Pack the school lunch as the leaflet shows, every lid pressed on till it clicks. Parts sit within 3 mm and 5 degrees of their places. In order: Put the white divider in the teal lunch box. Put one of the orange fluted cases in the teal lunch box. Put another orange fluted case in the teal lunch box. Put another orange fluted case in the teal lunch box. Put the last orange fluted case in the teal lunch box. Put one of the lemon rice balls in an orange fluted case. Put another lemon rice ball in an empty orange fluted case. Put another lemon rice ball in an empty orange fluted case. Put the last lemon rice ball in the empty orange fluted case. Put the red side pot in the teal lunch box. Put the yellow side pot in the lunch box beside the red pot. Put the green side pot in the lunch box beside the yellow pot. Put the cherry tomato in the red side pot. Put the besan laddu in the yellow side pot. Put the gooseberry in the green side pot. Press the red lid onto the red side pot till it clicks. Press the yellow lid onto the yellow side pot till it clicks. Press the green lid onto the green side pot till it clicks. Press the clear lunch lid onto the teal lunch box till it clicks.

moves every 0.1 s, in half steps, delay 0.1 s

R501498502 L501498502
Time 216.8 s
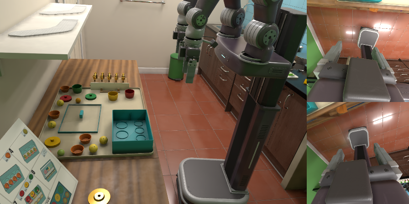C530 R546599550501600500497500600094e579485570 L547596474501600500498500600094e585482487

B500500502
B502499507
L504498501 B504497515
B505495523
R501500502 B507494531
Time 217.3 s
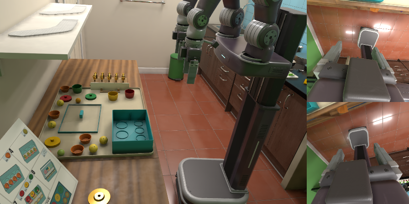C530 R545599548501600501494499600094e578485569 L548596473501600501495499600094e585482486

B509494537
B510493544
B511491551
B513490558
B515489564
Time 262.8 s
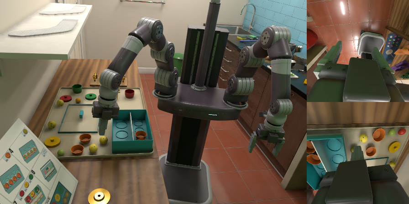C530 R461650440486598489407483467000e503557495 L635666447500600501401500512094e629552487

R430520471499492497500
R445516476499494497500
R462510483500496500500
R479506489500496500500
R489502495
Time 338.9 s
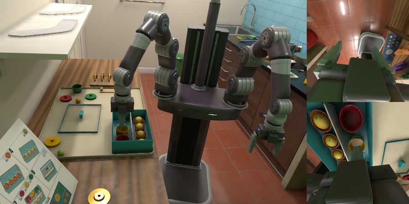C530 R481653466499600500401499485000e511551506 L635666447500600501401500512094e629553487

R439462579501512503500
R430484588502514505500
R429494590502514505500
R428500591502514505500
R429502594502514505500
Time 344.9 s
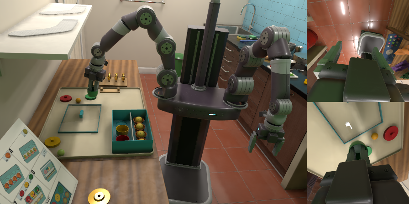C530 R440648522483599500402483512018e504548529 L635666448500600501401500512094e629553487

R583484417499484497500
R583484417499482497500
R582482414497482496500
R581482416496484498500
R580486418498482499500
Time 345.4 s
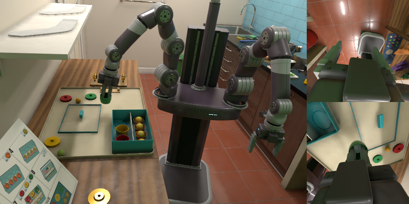C530 R459645503484599498401483499018e517545527 L635666448500600501401500512094e629553487

R577492425499482497500
R565496434497486496500
R552500446497490496500
R537504463
R523504476498496499500
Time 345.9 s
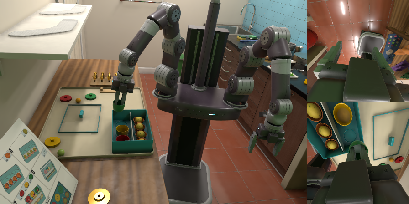C530 R476643486484599496402484487018e523544527 L635666448500600501401500512094e629553487

R513502488
hold
hold
R500498500
hold
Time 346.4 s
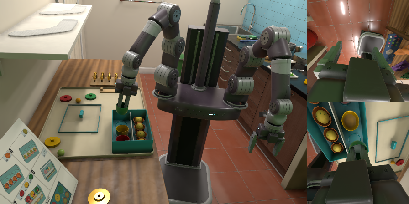C530 R479644482484599495402484485018e524544526 L635666448500600501401500512094e629553487

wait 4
R498500504
hold
hold
hold
R502520501
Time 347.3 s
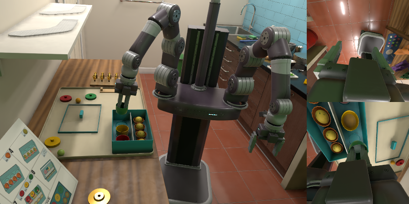C530 R479644482485599495402484485018e523544526 L635666448500600501401500512094e629553487

R502544501
R501560503e469510464
R501562503e466512460
R502556501e471514465
R502544501e478516473
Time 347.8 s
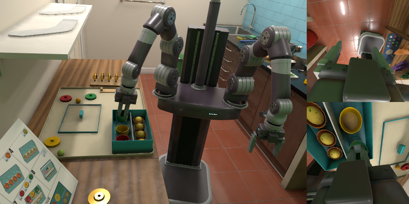C530 R479658482485599495402484485018e516547518 L635666447500600501401500512094e629552487

R501528503e484512483
R501518503e488508487
hold
R502504501
hold
hold
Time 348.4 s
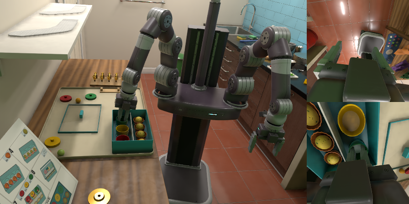C530 R479662483484599495403484485018e514549515 L635666448500600501401500512094e629552487

R499500502500500491500
R500498500501500485500
R498498499499500488500
R500500500
hold
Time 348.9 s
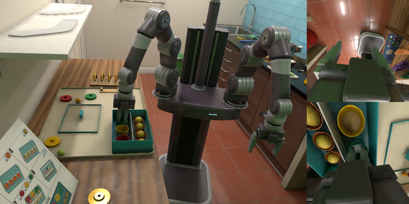C530 R479662482492600495402491485018e511549514 L635666448500600501401500512094e629552487

hold
hold
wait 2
R499498502500500500491
R500498500500500500491
R500500500500500500491
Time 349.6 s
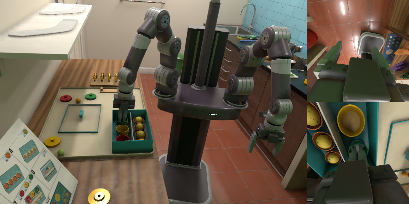C530 R479662482492600495402491485009e511549514 L635666448500600501401500512094e629552487

hold
R501498503
hold
R501484503
R503458504
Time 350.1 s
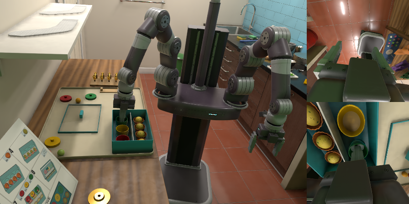C530 R479661482492600495402491485000e512548515 L635666448500600501401500512094e629552487

R496434495497502501500
R477424479496506500500
R452438457494510499500
R430464439490516497500
R418488429487518498500
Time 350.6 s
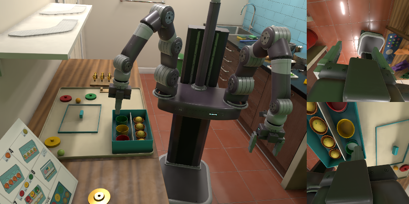C530 R473647476492599492401491490000e516545519 L636666448500600501401500512094e629552487

R414502427486520497500
R416510428485520499500
R415512429487520500500
R415512429487520500500
R416512428485520499500
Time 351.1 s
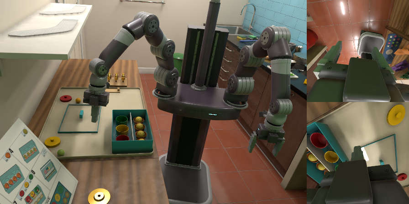C530 R449648455492598482401494511000e497555505 L635666448500600501401500512094e629552487

R414512427484520501500
R414514427484520501500
R418512429485518499500
R422512433487518500500
R429510441488516501500
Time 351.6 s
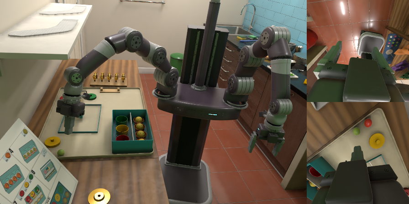C530 R427652436490595472404498528000e482571494 L635666448500600501401500512094e629552487

R442508450488514501500
R457504462490510502500
R470502476493508501500
R484500487
R494500495
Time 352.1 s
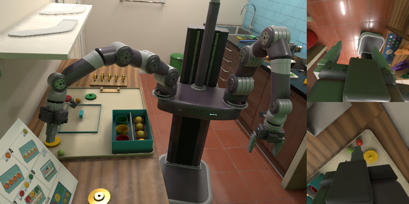C530 R416653427488594467407500536000e475583489 L635666448500600501401500512094e629552487

hold
R502498501499500502500
hold
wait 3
R504496502
hold
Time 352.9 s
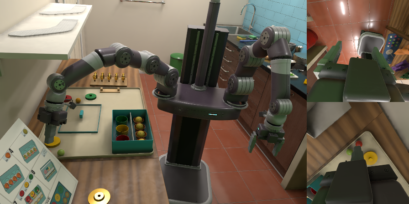C530 R416653427487593467407500536000e475583489 L635666448500600501401500512094e629552487

hold
hold
R502496501500500500533
hold
hold
hold
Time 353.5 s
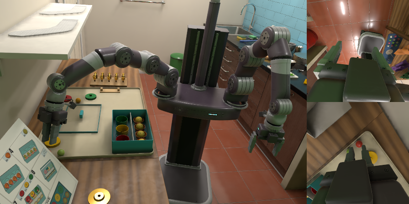C530 R416653427487593467407500536033e475582489 L635666448500600501401500512094e629552487

R500508500
R495526493
R492538489
R493540487
R497532489
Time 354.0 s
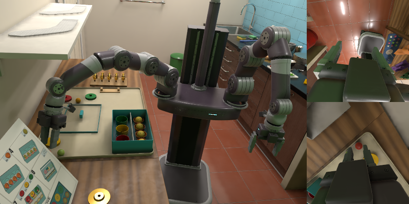C530 R415658426487594467407500536033e474587487 L635666448500600501401500512094e629552487

R499522493
R500510496
hold
R502498501
hold
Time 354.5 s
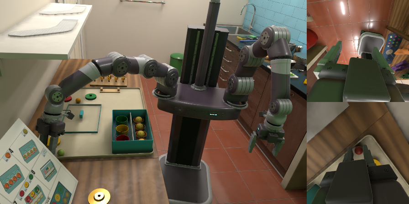C530 R414664423487593467407500536033e472592486 L635666448500600501401500512094e629552487

hold
R502498501500500500497
R502498501500500500496
hold
R502496501499500502497
hold
R502496501500500500497
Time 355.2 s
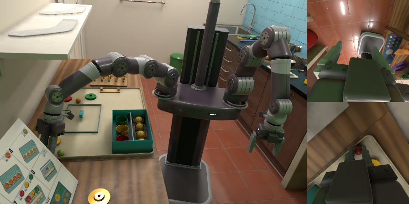C530 R414664423487593467407499536026e472591486 L635666448500600501401500512094e629552487

hold
hold
R504482505
R507458504
R527442509500496500500
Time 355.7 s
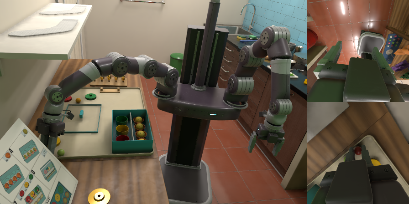C530 R414663423487593467407500536024e472591486 L635666447500600501401500512094e629552487

R561442518500488500500
R587452527500482500500
R601468531500478500500
R604478533501478498500
R606482534501478498500
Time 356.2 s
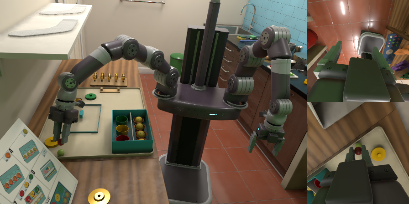C530 R430651428490593465403499525024e483572491 L635666448500600501401500512094e629552487

R606482534501478498500
R609482533501476498500
R609482533501476498500
R608482535501476498500
R603482535501476498500
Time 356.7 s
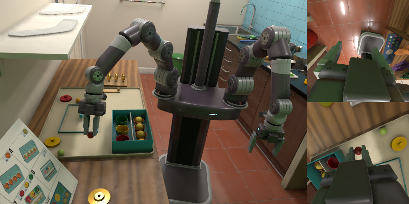C530 R457647436497593464400499505024e498557500 L635666448500600501401500512094e629552487

R596486531501476498500
R583492527501480498500
R568496521501486498500
R553500518501490498500
R538502513501494498500
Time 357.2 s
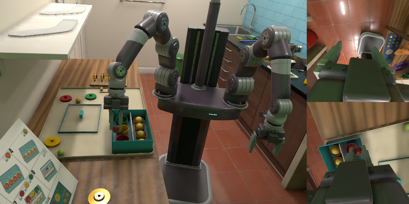C530 R480644444504593464401499488024e511550509 L635666448500600501401500512094e629552487

R522500509501496498500
R509500505
hold
hold
hold
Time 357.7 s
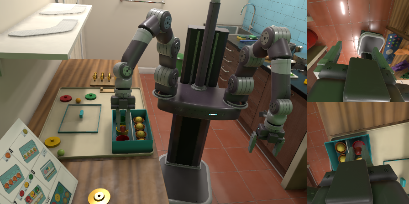C530 R485645445506593464401500485024e513549510 L635666448500600501401500512094e629552487

hold
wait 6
R502520501
R501542498
R501548498
R500540500
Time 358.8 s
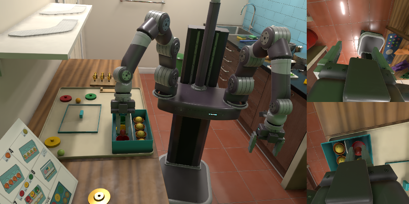C530 R485652445506593465401501485024e511551507 L635666447500600501401500512094e629552487

R502530501e489506483 Le499500502
R501520503
R501510503
hold
hold
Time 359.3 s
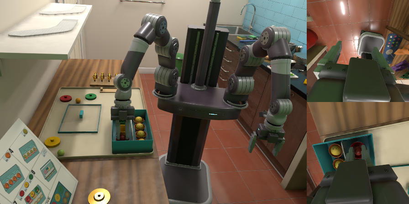C530 R485657445506593464401500485024e509553504 L635666447500600501401500512094e629553487

R501498503500500500506
hold
hold
R502480501
R502452501
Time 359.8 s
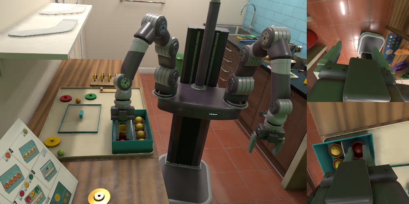C530 R485656445506593465401501485030e509552504 L635666447500600501401500512094e629553487

R492434512501498503500
R477434531504496502500
R459454553507492504500
R439478575512486504500
R428496589513484505500
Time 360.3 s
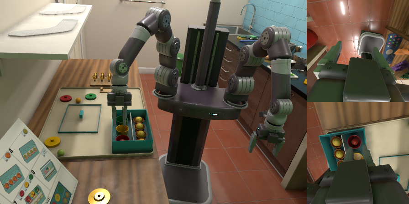C530 R479643452505594468402499480030e512548512 L635666448500600501401500512094e629553487

R425502594515484506500
R425504594514486507500
R426506592512486506500
R425510594514486507500
R426514592516484508500
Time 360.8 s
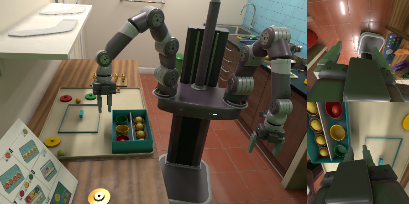C530 R460644475505597478406497467030e505548517 L635666448500600501401500512094e629553487

R426516592516482508500
R428518593515484506500
R428518593515484506500
R426518592514484507500
R426518592514484507500
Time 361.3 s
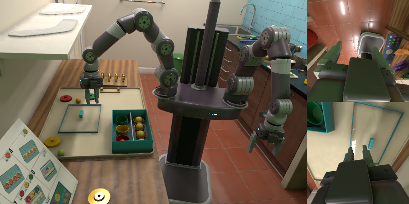C530 R441648498502600491412498453030e494552521 L635666448500600501401500512094e629553487

R426518592514484507500
R428516589514486507500
R431516586514486507500
R440514577512488506500
R452512563510490507500
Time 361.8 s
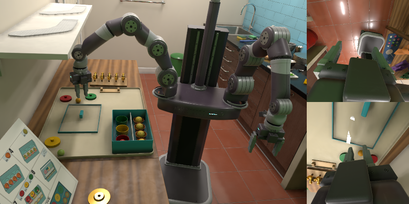C530 R421653522497600503419500441030e480560527 L635666448500600501401500512094e629553487

R463508546508492506500
R476506530505494503500
R488502519504496502500
hold
hold
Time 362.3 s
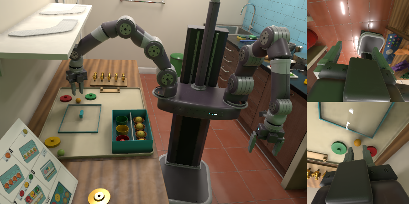C530 R414654529495600506422500437030e477562530 L635666448500600501401500512094e629553487

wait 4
R503498499
hold
R503498499
hold
hold
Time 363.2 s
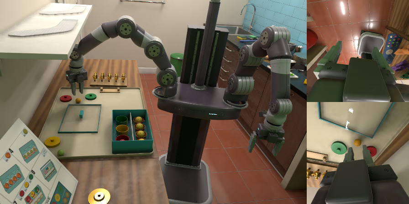C530 R415654529494600507422500437030e477562529 L635666448500600501401500512094e629553487

R502516501500500500503
R502534501
R501540503
R501536503
R499526502
